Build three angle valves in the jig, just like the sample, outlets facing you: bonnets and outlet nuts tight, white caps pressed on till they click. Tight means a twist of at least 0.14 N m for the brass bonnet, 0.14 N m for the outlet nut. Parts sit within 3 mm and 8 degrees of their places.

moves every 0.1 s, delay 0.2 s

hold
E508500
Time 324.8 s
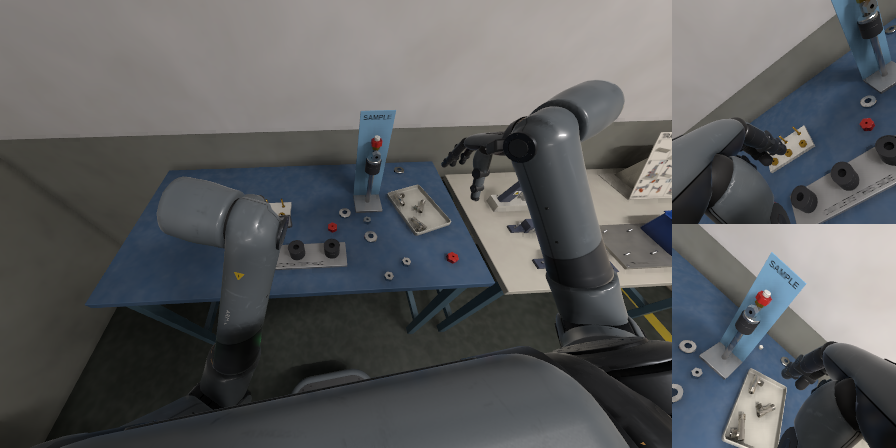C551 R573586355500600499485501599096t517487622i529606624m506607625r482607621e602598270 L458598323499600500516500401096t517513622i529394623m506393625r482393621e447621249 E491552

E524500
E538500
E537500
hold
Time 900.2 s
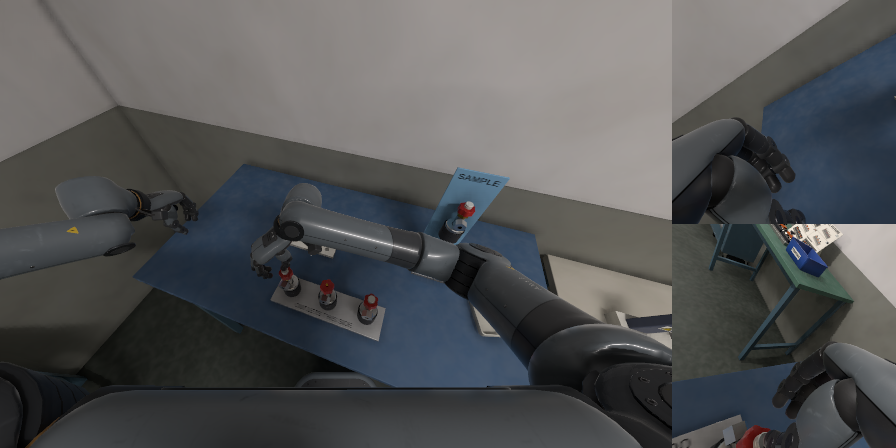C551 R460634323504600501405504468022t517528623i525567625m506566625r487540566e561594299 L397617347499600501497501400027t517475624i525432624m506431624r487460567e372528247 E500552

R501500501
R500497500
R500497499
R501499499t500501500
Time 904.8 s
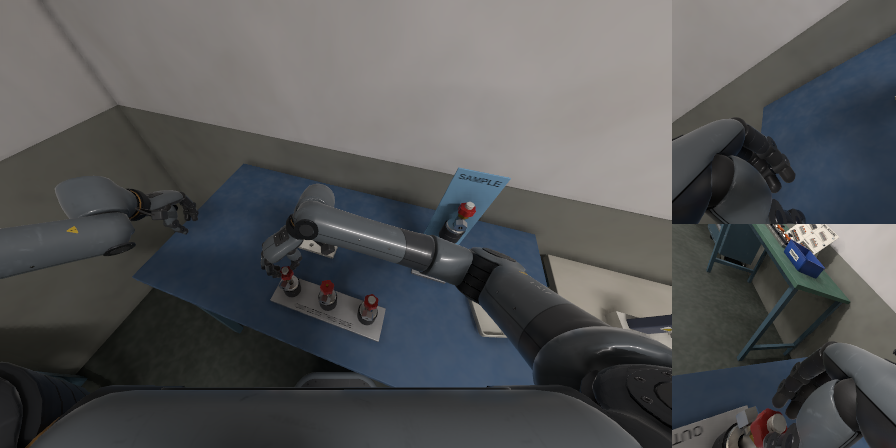C551 R465635323501600500405501469023t516527623i525567625m506566625r487540566e567595297 L397617347499600501497501400027t517475624i525432624m506431624r487460567e372528246 E500552

hold
hold
hold
hold
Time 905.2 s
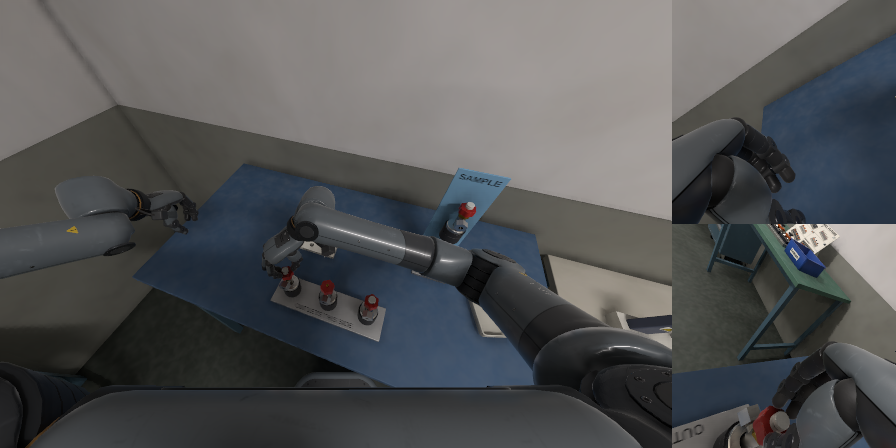C551 R466637323501600500405501468023t516527623i525567625m506566625r487540566e567596296 L398617347499600501497501400027t517475624i525432624m506431624r487460567e373528246 E500552

R500501500
Rm500500499
hold
hold
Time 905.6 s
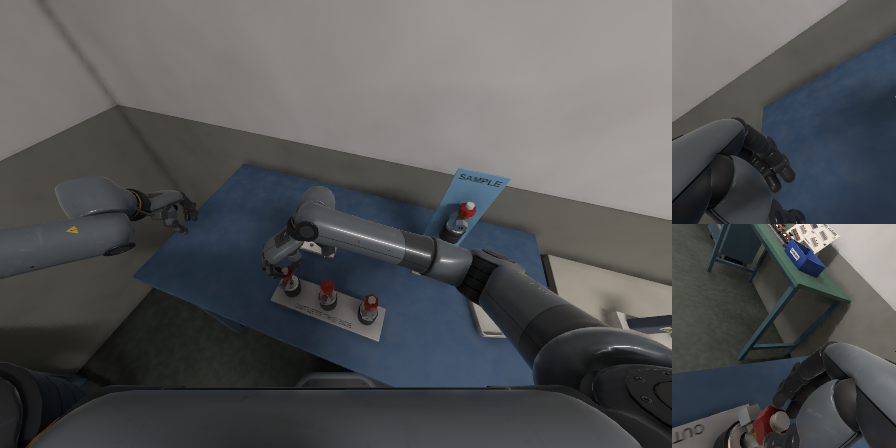C551 R466637323501600500405501468023t516527623i525567625m506566625r487540566e567596296 L397617347499600501497501400027t517475624i525432624m506431624r487460567e372528246 E500552

R501501500t500502500i500496499m500498500
R500501500t500504501i499494500m500497501
Rt500504500m500497501
Rt500504500i500498500m500503501
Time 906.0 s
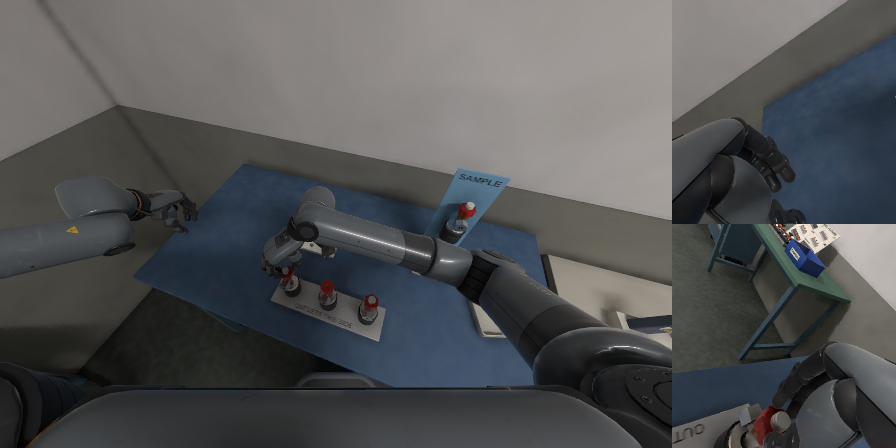C551 R466637323501600500405501468021t516528623i525565625m506565624r487540566e567596296 L398617347499600501497501400027t517475624i525432624m506431624r487460567e372528246 E500552

Rt500505500i500501500
Rt501502499i500497499m500499500
Rt501505499i499494499m500496500r500501499
Rt501508497i499492498m500494499r500500497
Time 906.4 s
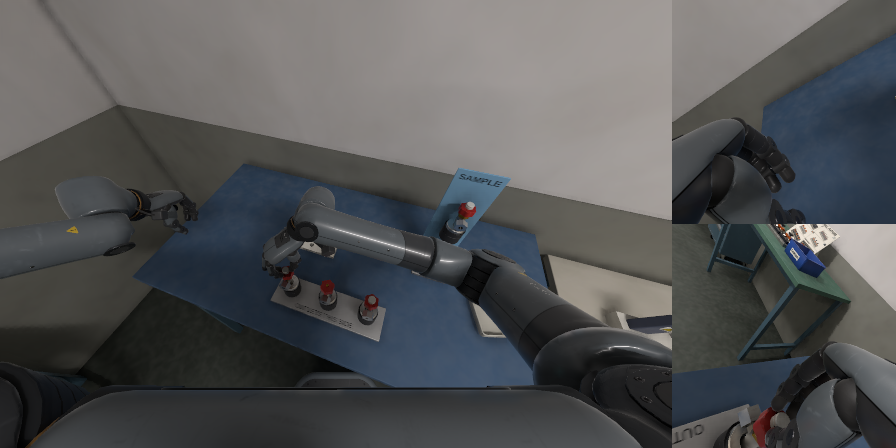C551 R466637323501600500405501468016t516532624i525564625m506565624r487540566e567596296 L398617347499600501497501400027t517475624i525432624m506431624r487460567e372528246 E500552

Rt501510497i499492498
R501499501r500500497
R501497501r500500497
R500495501r500500497
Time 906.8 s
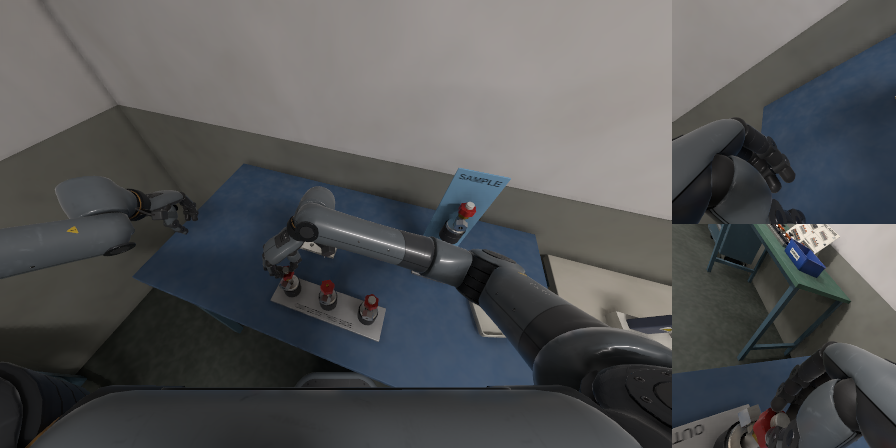C551 R466637323501600500405501468013t516532623i525563625m506561624r487540564e567596296 L398617347499600501497501400027t517475624i525432624m506431624r487460567e373528246 E500552

Rr500500497
hold
Rr500501497
hold
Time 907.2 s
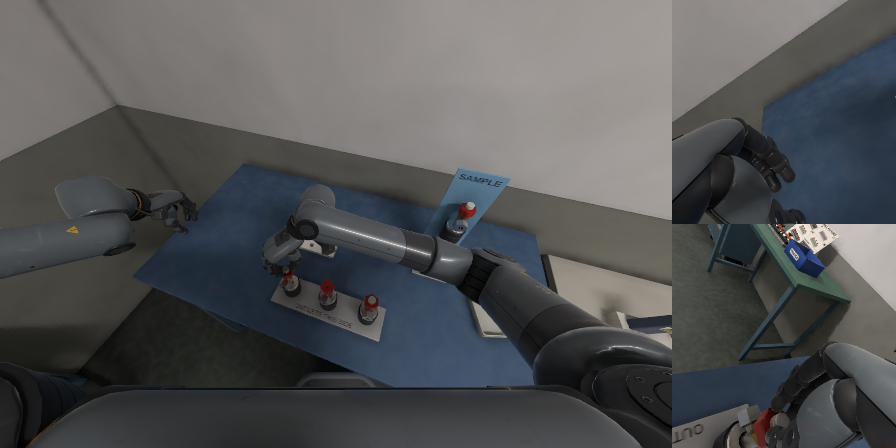C551 R466636323502600500405501469013t516532623i525563626m506561624r487540560e567595296 L398617347499600501497501400027t517475624i525432624m506431624r487460567e373528246 E500552

hold
R500501500r500501499
R500503500
R500503500
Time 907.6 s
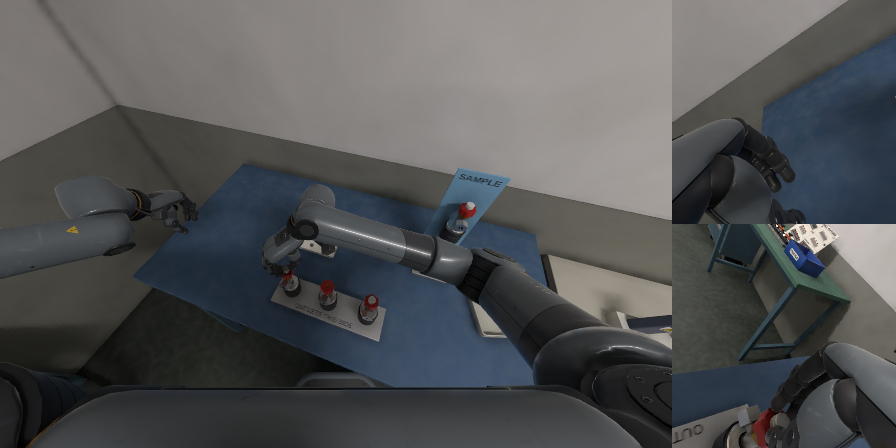C551 R466636323501600500405501468013t516532623i525563626m506561624r487541558e567595297 L398617347499600501497501400027t517475624i525432624m506431624r487460567e373528246 E500552

R501503500r500501499
hold
R501502500
hold
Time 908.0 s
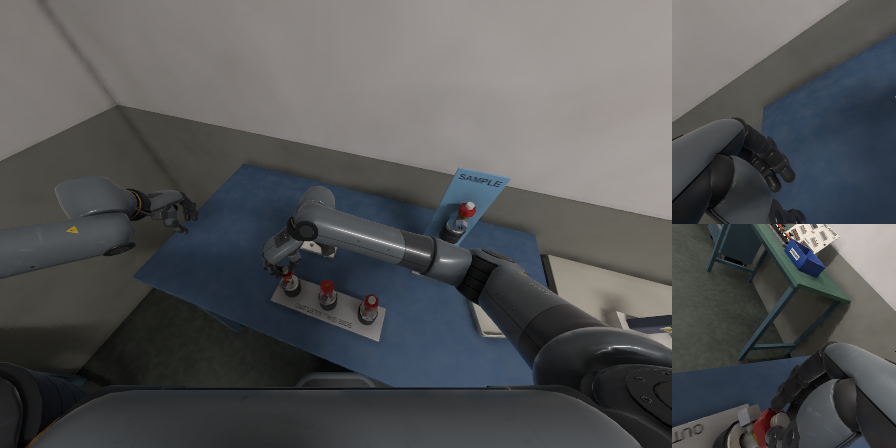C551 R466637324501600500405501468013t516532623i525563626m506561624r486542557e567596296 L397617347499600501497501400027t517475624i525432624m506431624r487460567e372528246 E500552

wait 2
Rm500498499
R501501500t501505498i500495498m500500499r500499502
Rt501498500i500501499m500504500r500499505
Rt500494500i501505499m500507501r500497507
Rt500493500i501506499m500507501r500498507
R500499500t500494501r500499505
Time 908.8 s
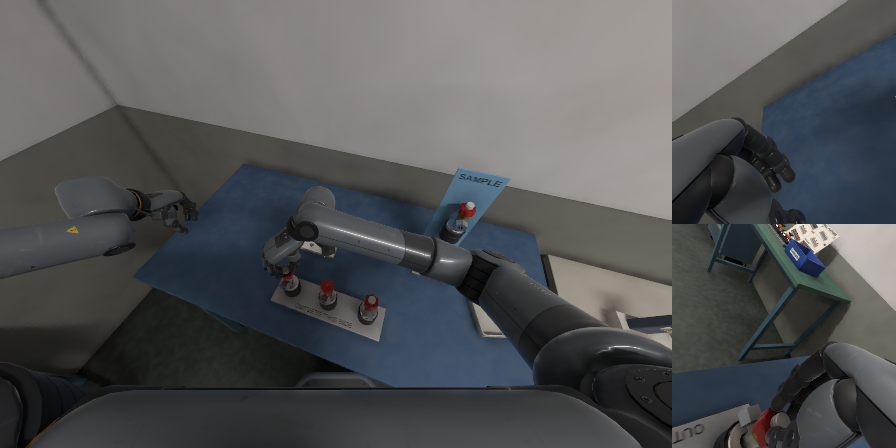C551 R466637323501600500405501468014t517532623i525563625m506562623r487542558e567596296 L398617347499600501497501400027t517475624i525432624m506431624r487460567e373528246 E500552

R500496500i500502500m500504501r500500504
R500491500m500503501
R500486500m500500501r500500501
R500484500t500501500i500499500m500499500
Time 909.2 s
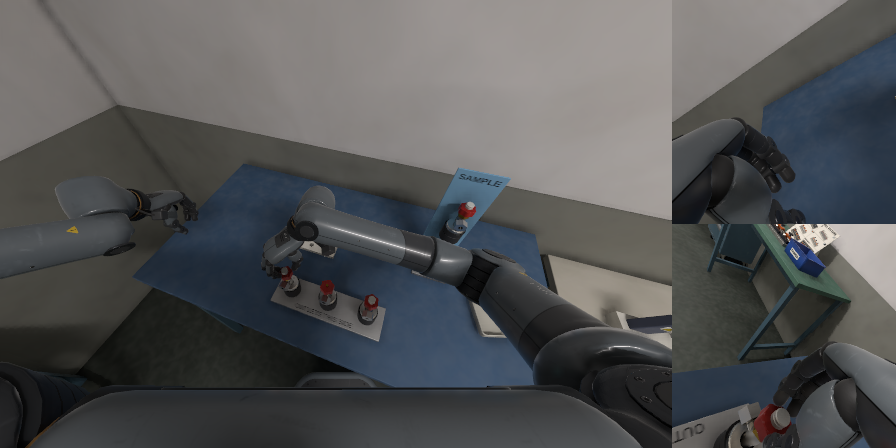C551 R466636323502600500405501469028t517525624i526569624m506569624r487540566e567596296 L397617347499600501497501400027t517475624i525432624m506431624r487460567e372528246 E500552

R500483500
R500484500
R500490500
hold
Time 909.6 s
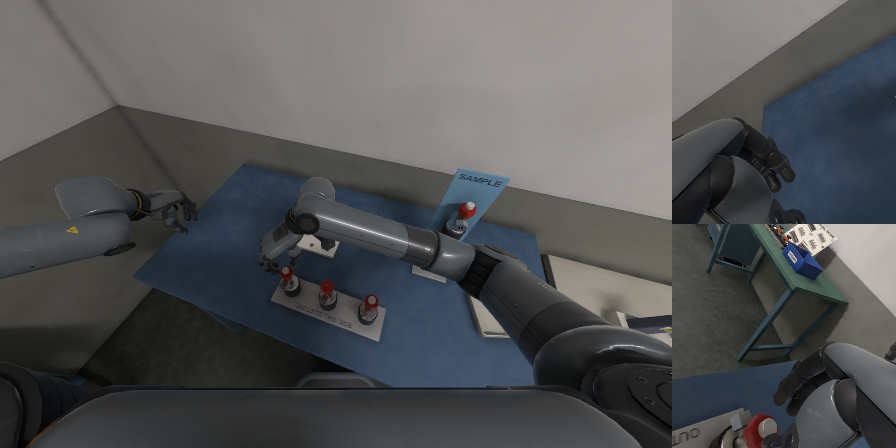C551 R466630324501600500405501469027t517525624i525568624m506569625r487540567e567594298 L397617347499600501497501400027t517475624i525432624m506431624r487460567e372528246 E500552

hold
hold
R500491500t500496500i500504501m500504500
R502482503500501500500
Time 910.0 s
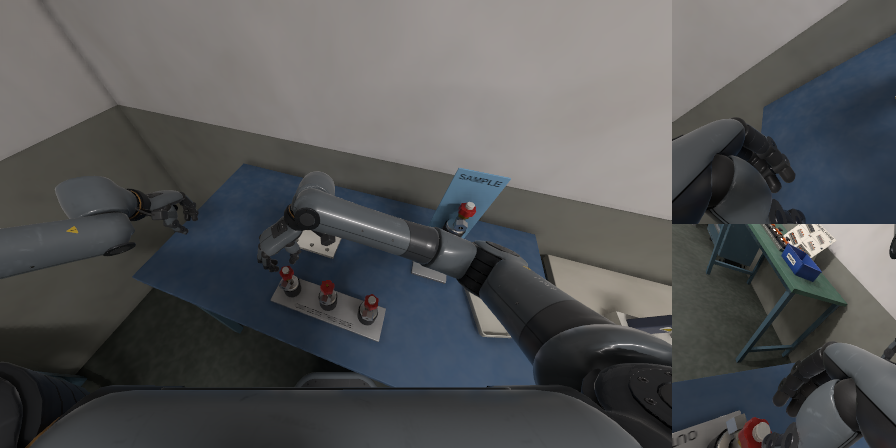C551 R466627324501600500405501469027t517525624i525568624m506569625r487540567e567593299 L397617347499600501497501400027t517475624i525432624m506431624r487460567e372528246 E500552

R508479515500505500500i500504500
R514480529499510500500
R520479541499515500500
R526479549500517500500
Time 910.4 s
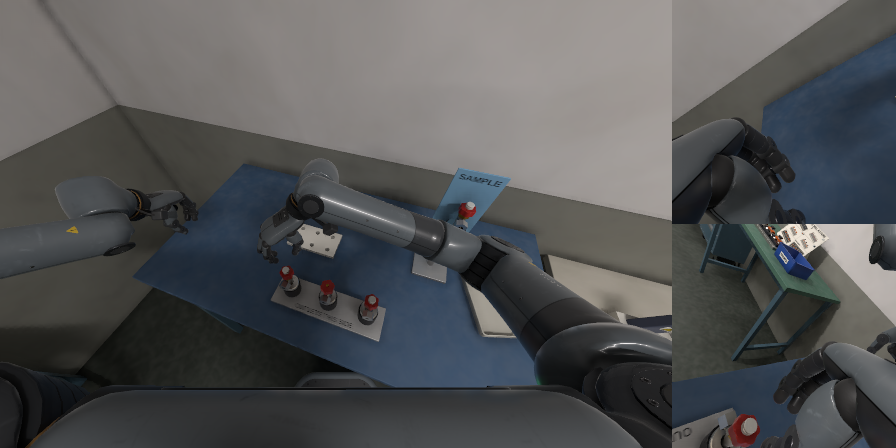C551 R468620328501600500404501474034t517522624i526572625m506572625r487540567e568591300 L398617347499600501497501400027t517475624i525432624m506431624r487460567e373528246 E500552

R533479548500515500500
R539479544500512500500
R545480538500508500500
R551482532500504500500
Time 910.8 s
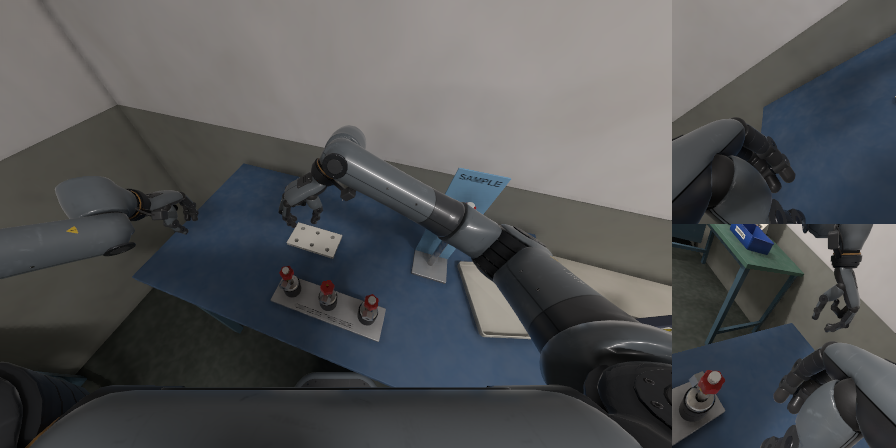C551 R481610348501600499400501497035t517522624i526573625m506573625r487540567e573586302 L398617347499600501497501400027t517475624i525432624m506431624r487460567e373528246 E500552

R555483527
R557484523500499499500
R558484520500497499500
R559485518500495500500
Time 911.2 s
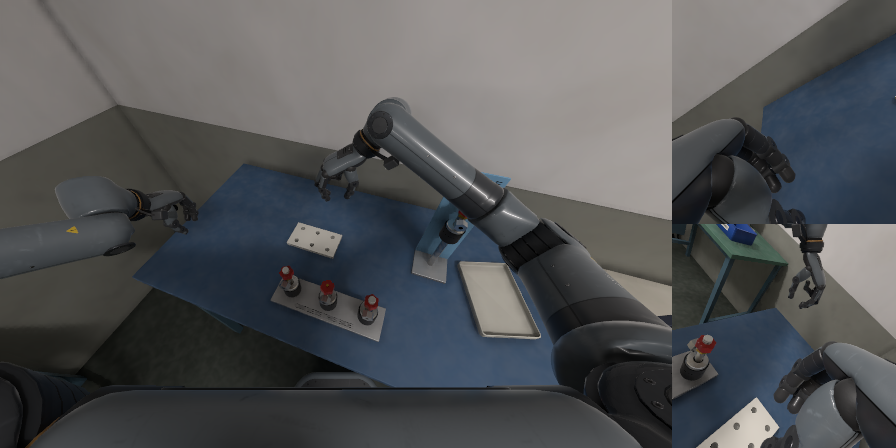C551 R503602361500600499400500502035t517522624i526573625m506573625r487540567e583580301 L397617347499600501497501400027t517475624i525432624m506431624r487460567e372528246 E500552

R559486516500494500500
R560487514500494499500
R561488513500495499500
R561490512500495499500
